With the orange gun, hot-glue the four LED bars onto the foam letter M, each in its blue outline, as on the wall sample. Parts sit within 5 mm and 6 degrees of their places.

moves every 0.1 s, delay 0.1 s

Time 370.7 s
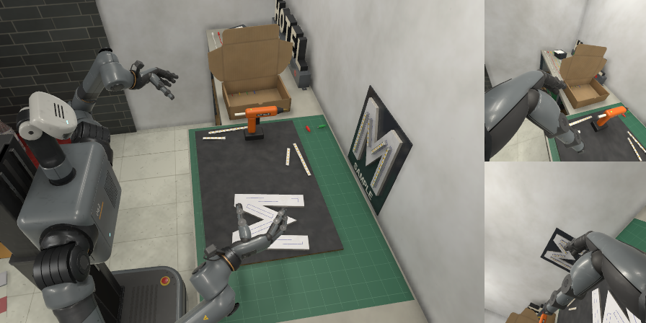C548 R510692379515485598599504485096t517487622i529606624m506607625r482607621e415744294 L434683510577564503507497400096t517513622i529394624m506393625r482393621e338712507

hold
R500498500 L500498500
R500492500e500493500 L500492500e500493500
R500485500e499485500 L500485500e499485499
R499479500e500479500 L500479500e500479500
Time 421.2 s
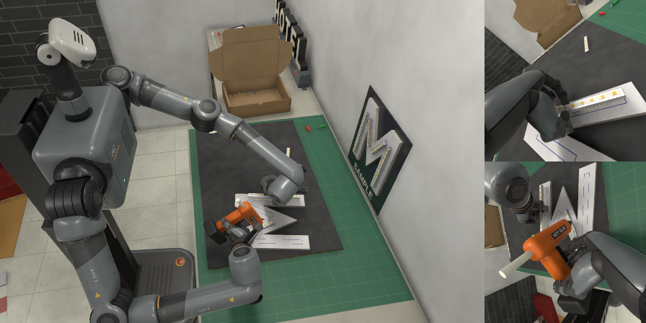C548 R488726390442516580552583521039t517519623i527585625m506564625r486567621e419718322 L526756439500600508527507404003t517469608i525445610m506455565r486458558e469677461

L500499500
hold
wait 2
L499504501499499499500
L497508502499498499500
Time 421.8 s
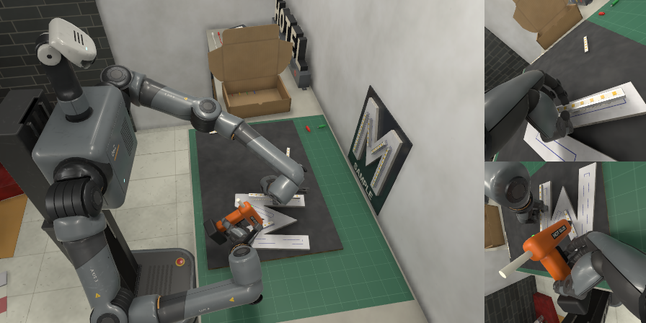C548 R488726390442516580552583521039t517519623i527585625m506564625r486567621e419718322 L527756439500600507528507404003t517469608i525445610m506455565r486458558e469677461

L497510502
L498511501
L499509500
L499507500
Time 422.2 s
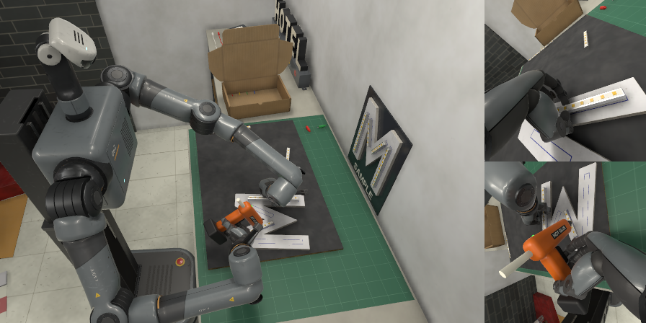C548 R488726390442516580552583521039t517519623i527585625m506564625r486567621e419718322 L526760439501600507529506405003t517469608i525445610m506455565r486458558e469680461

hold
hold
hold
Lt501497499i500503498
L500501501t500499500i500501500
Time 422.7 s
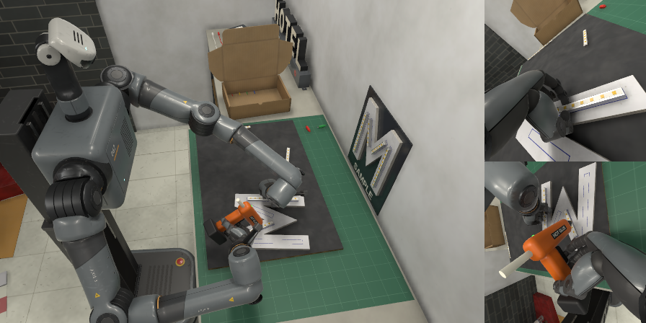C548 R488726390442516580552583521039t517519623i527585625m506564625r486567621e419718322 L526761439501600507529506405002t517469607i525445609m506455565r486458558e468680460

L500500501t500501500i500499500
Lt500502500
L499500500t500502500i500498500
Lt500503500i500497500
Lt500506502i501493500m500500502r500501501
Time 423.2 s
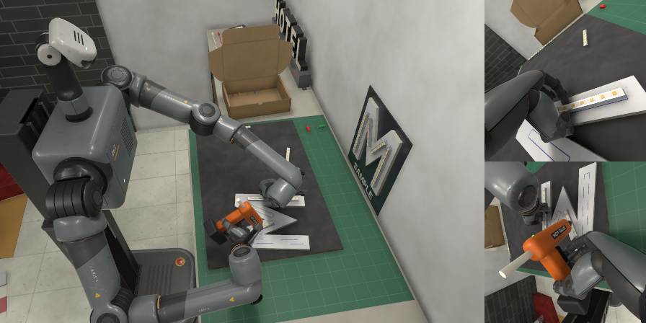C548 R488726390442516580552583521039t517519623i527585625m506564625r486567621e419718322 L526761440501600507529506405005t517471607i525443610m506455565r486458558e468680460

Lt501508501i501491499m500501505r500501505
Lt501507501m500500506r500501505
L500500500m500500505r500501506
L500499500i500499500m500500504r500501504
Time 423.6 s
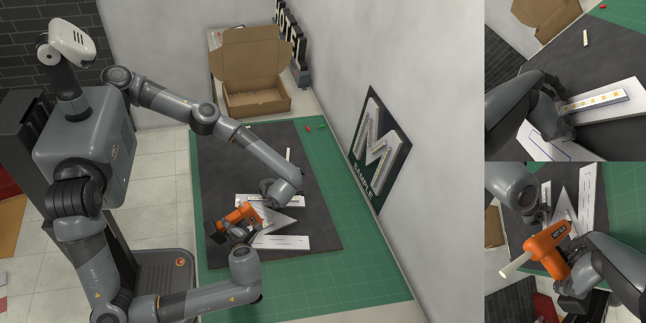C548 R488726390442516580552583521039t517519623i527585625m506564625r486567621e419718322 L526761440501600507529506405017t517478607i526434609m506456571r487459562e468680460

L500496500m500501503r500501503
L501488504501501500500
L502480509501504500500t500497500m500500501r500500501
L504480514500510500500t500495499
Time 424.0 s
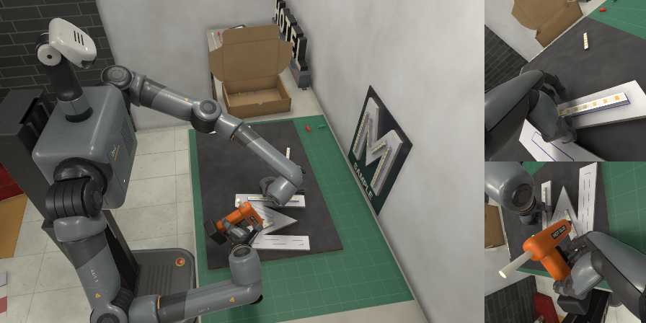C548 R488726390442516580552583521039t517519623i527585625m506564625r486567621e419718322 L526758441501600507528507404018t518479608i526433609m506457574r487460566e469679462

L506483519499516500500t500495499
L507488522500518500500t500497500
L508491523500519501500
L508493523500519501500
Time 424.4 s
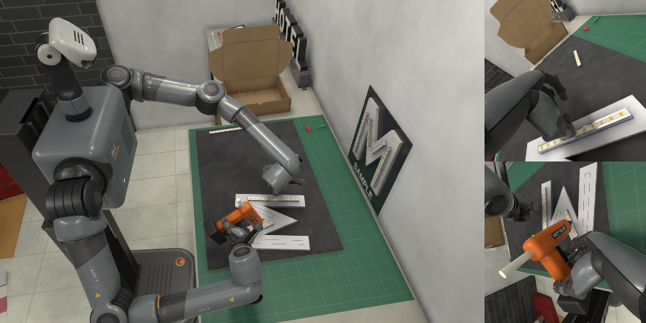C548 R488726390442516580552583521039t517519623i527585625m506564625r486567621e419718322 L529752447503600507508506401013t518474607i526433609m506456575r487460566e472672476

L508494524500519500500
L508495524500519500500
L508497524500519500500
L508498523500519500500
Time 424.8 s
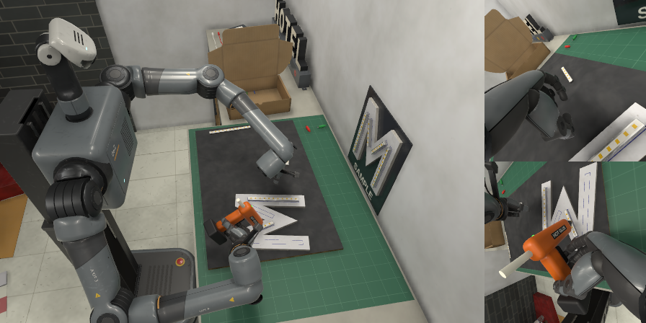C548 R488726390442516580552583521039t517519623i527585625m506564625r486567621e419718322 L533749458504600506479507403013t518474608i526433609m506456575r487460566e472665490

L508498524500519500500
L508499524500519500500
L508500524499519500500
L508501523499519500500
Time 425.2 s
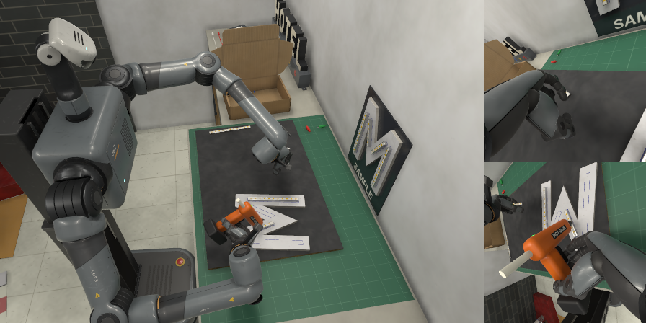C548 R488726390442516580552583521039t517519623i527585625m506564625r486567621e419718322 L537749469505600505448507415013t518474608i526433609m506456575r487460566e468660502

L508501523500519499500
L507502523500519499500
L508502523500519500500
L508503523500519500500
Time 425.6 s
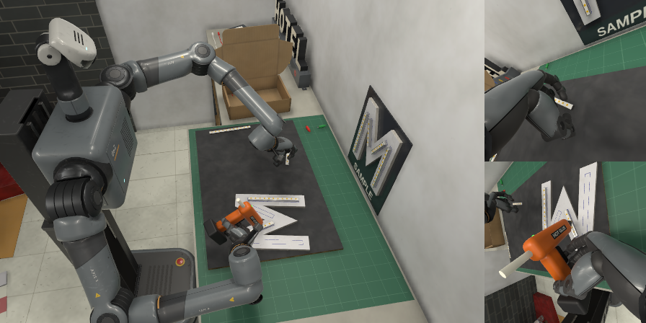C548 R488726390442516580552583521039t517519623i527585625m506564625r486567621e419718322 L540749478507600503428507431013t518474608i526433609m506456575r487460566e463657512

L508504523499519500500
L507505522499519500500
L507506522499518500500
L507508521499519500500
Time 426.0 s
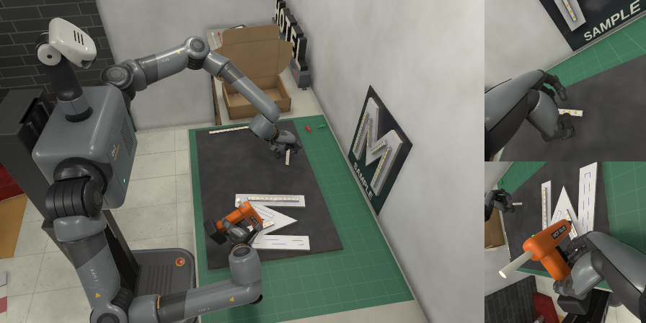C548 R488726390442516580552583521039t517519623i527585625m506564625r486567621e419718322 L545751489507600501410507458013t518474608i526433609m506456575r487460566e458656520

L506510518500518500500
L505511515500514499500
L504511510499510499500
L502508506
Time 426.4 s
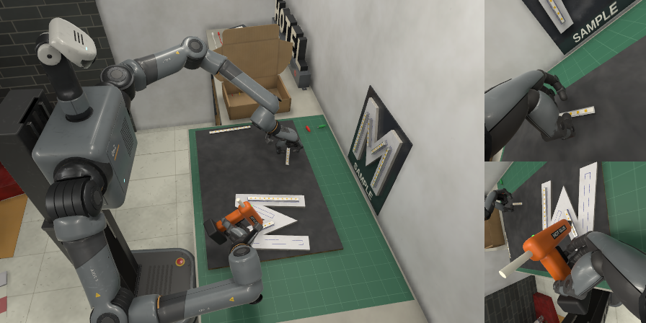C548 R488726390442516580552583521039t517519623i527585625m506564625r486567621e419718322 L547756496507600499402507480013t518474608i526433609m506456575r487460566e455658524

L500502501500502499500
hold
L499499500500500500500
hold
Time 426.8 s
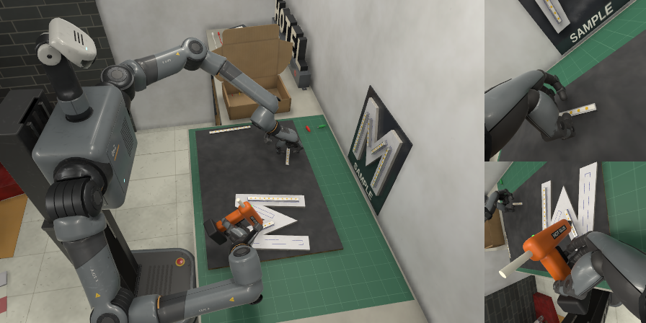C548 R488726390442516580552583521039t517519623i527585625m506564625r486567621e419718322 L548757497508600499402508484013t518474608i526433609m506456575r487460566e454660524

hold
L500500500
hold
Rt501506500 L499503500
L499510501
L499515501t500496500i500505500
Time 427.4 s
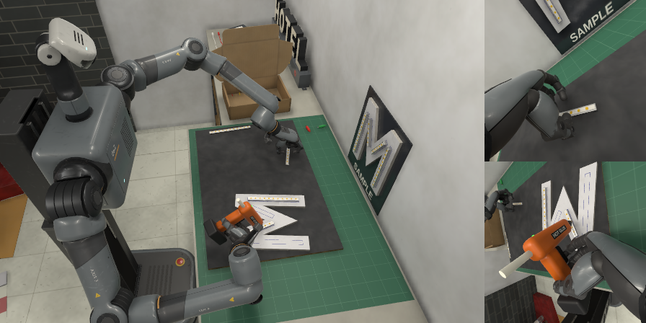C548 R488726390442516580552583521039t517519623i527585625m506564625r486567621e419718322 L548757497508600499402507483013t518474608i526433609m506456575r487460566e454660524

L500516501
L500512501i500505500
Lt500498500i500505500
Li500505500
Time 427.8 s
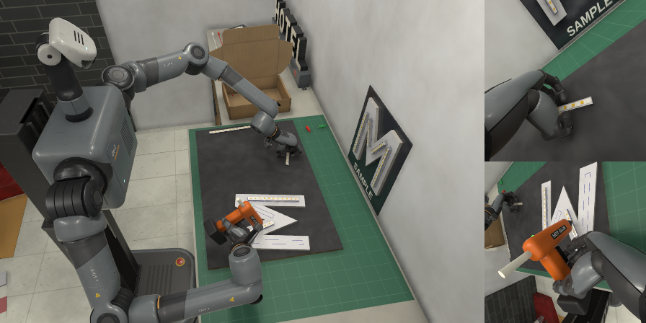C548 R488726390442516580552583521039t517519624i527585625m506564625r486567621e419718322 L548763498508600499402507483007t517471607i525438609m506456575r487460566e455664523

Lt500498501i500505500
Lt500498501i500505500
Lt500501500i500501499
Lt501498499i500503498m500500498r500500498
